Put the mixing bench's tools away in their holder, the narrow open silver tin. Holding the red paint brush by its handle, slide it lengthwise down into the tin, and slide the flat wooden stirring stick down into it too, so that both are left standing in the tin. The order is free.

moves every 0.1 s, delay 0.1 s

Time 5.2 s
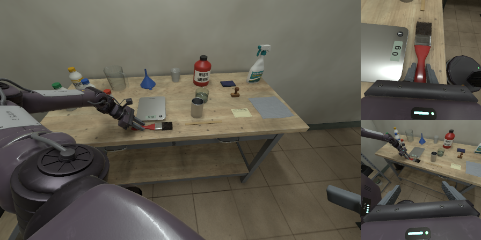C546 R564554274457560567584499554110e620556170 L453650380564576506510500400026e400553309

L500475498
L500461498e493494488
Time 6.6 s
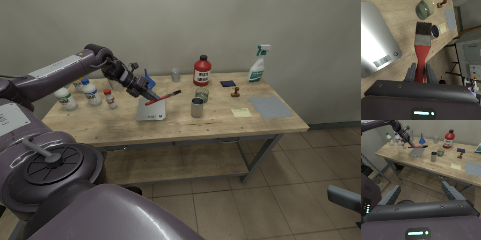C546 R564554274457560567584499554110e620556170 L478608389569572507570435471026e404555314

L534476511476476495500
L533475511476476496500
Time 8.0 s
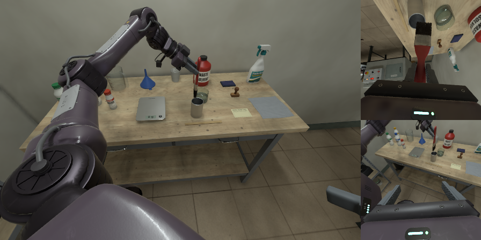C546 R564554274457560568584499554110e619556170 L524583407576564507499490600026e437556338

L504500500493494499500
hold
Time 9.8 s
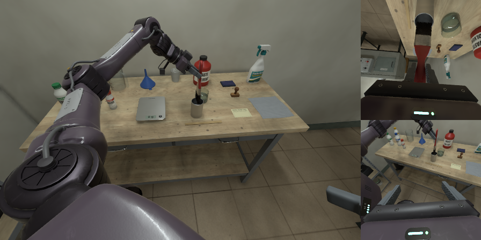C546 R564554274457560567584499554110e620556170 L525590408577563508490500599026e436560337

L501524498500500501500
L503528498500500502500
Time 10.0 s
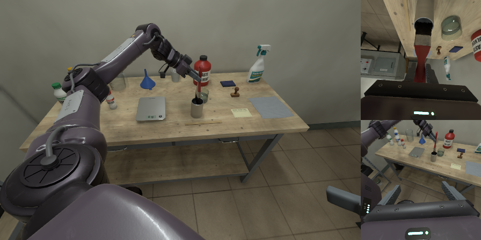C546 R564554274457560567584499554110e620556170 L526595407577564508490500599026e435561337

L506529499499500503500
L508528499499500505500
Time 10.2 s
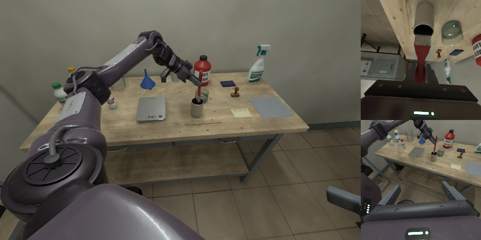C546 R564554274457560567584499554110e620556170 L527602408575566507490501599026e437563338

L508523499500500505500
L505518498
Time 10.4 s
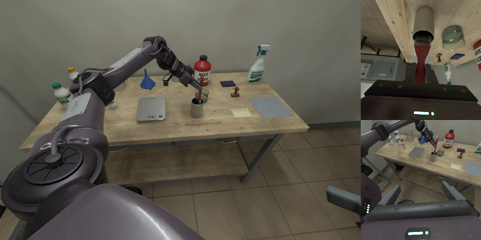C546 R564555274457560567584500554110e619556170 L529608408573568507490500599026e439564338

L502513498500500501500
L500507498
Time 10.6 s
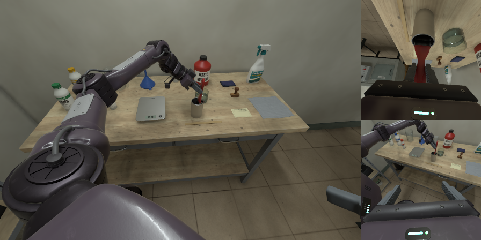C546 R564554274457560567584500554110e619556170 L529611408572569507490500599026e440565338

L500502498
L500500498
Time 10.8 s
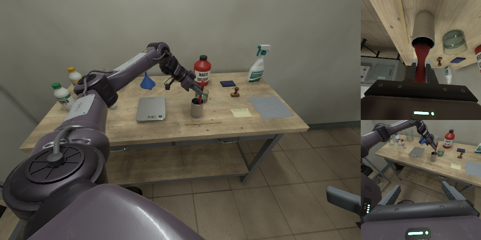C546 R564554274457560567584499554110e619556170 L529612408572569507490500599026e440566338

hold
hold
L500499498500500501520
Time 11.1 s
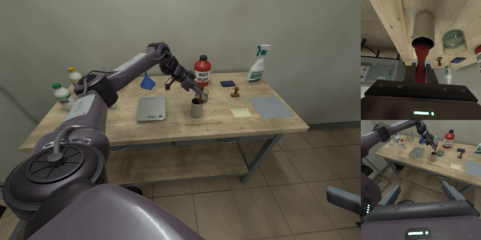C546 R564554274457560567584499554110e619556170 L529612408572569507490500599026e440566339

hold
hold
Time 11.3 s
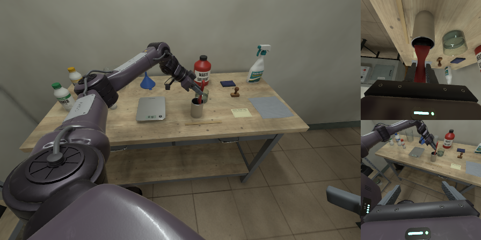C546 R564554274457560567584500554110e619556170 L529612408571570507490500599026e440565339

hold
hold
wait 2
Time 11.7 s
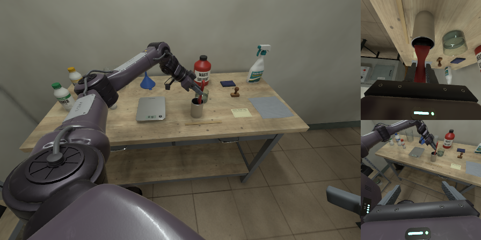C546 R564554274457560567584499554110e619556170 L529612408571570507490500599026e440566339

hold
hold
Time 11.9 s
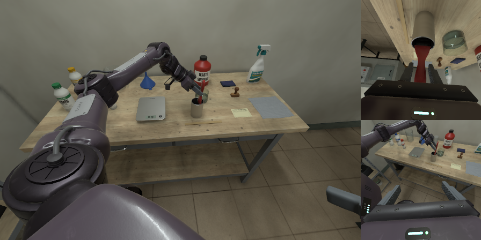C546 R564554274457560567584499554110e619556170 L529612408571570507490500599046e440566339

hold
L497496498
L491491498500500499500
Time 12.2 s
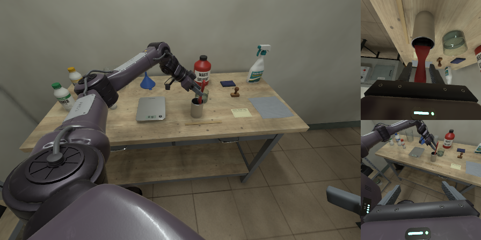C546 R564554274457560567584499554110e619556170 L529612408571570507490500599046e440565338

L480483495501500499500
L468475490502502500500
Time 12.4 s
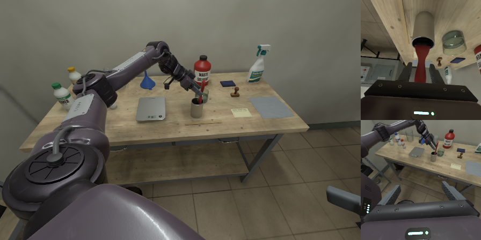C546 R564555274457560567584500554110e619556170 L526610407572569507490500599046e436564337

L465477486508508501500
L472489484518517502500
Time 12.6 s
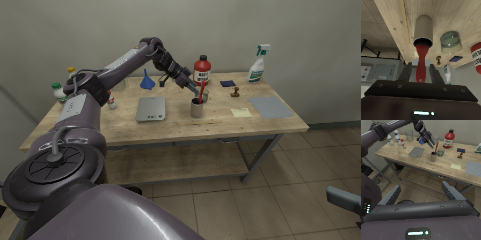C546 R564554274457560567584500554110e619556170 L519604405572569507492497600046e429562335

L484503484524523503500
L494511486525526504500
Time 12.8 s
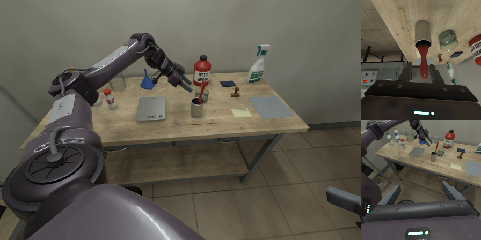C546 R564554274457560568584499554110e620556170 L514603402572569508507481598046e425562332

L499514487525526504500
L499514488526526503500
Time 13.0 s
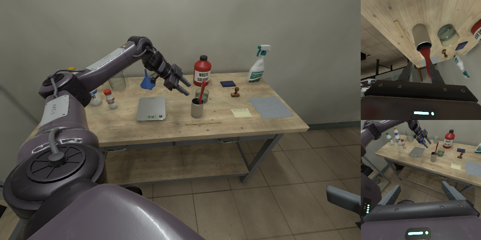C546 R564554274457560567584499554110e620556171 L513605400571570507522468592046e424562332

L498514488526526503500
L498513488526526503500
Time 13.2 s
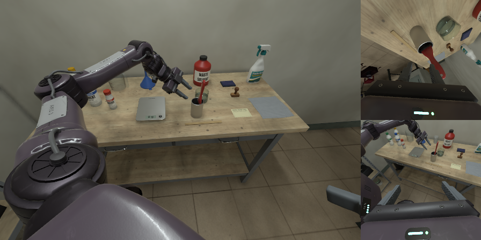C546 R564555274457560567584500554110e619556170 L513609398571570507540452578046e421562330

L499513490526526503500
L500514491526526503500
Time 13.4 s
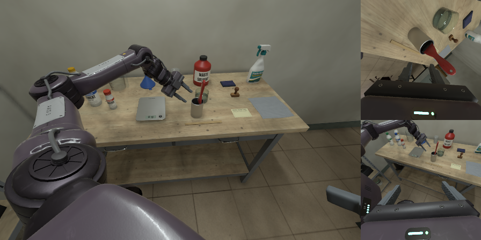C546 R564554274457560567584499554110e620556170 L512612395570571507558437552046e419562328

L500514491526526503500
L500513492526526503500
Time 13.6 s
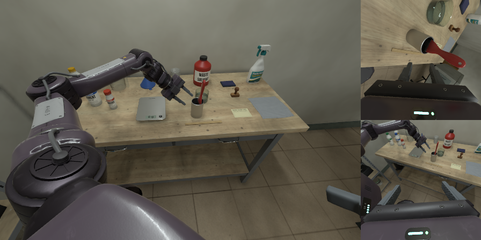C546 R564554274457560567584499554110e620556171 L513615394570571507566432533046e418562328

L500513492526527503500
L500512492525527504500
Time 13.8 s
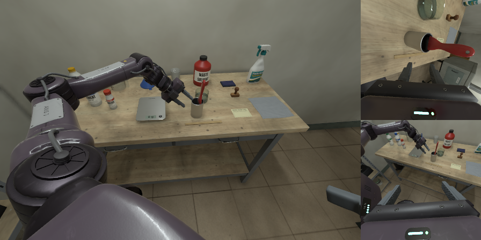C546 R564554274457560567584500554110e620556170 L512619392570571507572430498046e417562327

L501512493525526504500
L502512494526527503500
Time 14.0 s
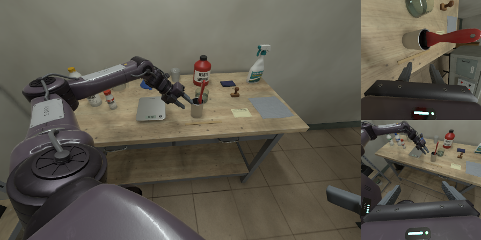C546 R564554274457560567584499554110e620556170 L513622390569572506571435471046e417562327

L501512494525527503500
L501512495525527503500
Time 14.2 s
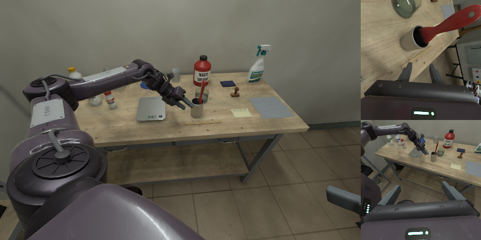C546 R564554274457560567584499554110e620556170 L513625389568573506563445445046e417562327

L502512495525527503500
L502512496525527503500e504499504
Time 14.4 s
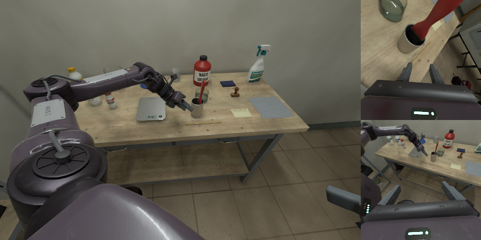C546 R564554274457560567584499554110e620556171 L513627389568573506554455429046e417562327

L502511497524526502500
L502510497523524502500
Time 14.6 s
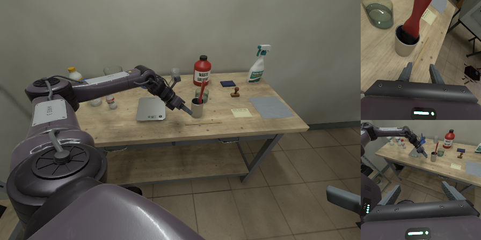C546 R564554274457560567584499554110e620556171 L514630388568573506534476409046e418562328

L502510497518520502500
L503509498512513502500
